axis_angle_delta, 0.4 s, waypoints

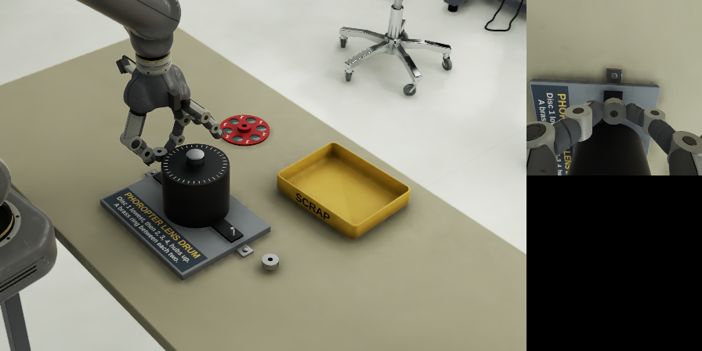R 417 -46 77, 1 -1 -100, 99 -11 1, 22, tips 0 -24 176, 30 112 167, 0 21 178, -30 112 167. Camera -417 -1040 1043, 59 52 -62, 68 -73 3

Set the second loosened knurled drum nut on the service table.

position: 1.5 6.0 -1.7; rotation: 0.70 0.71 0.00 0.5; gripper: 0.7; thumb: 0.0 1.1 -0.4; index: 0.0 -1.3 0.7; middle: 0.0 -1.8 -0.6; ring: 0.0 -1.3 0.8
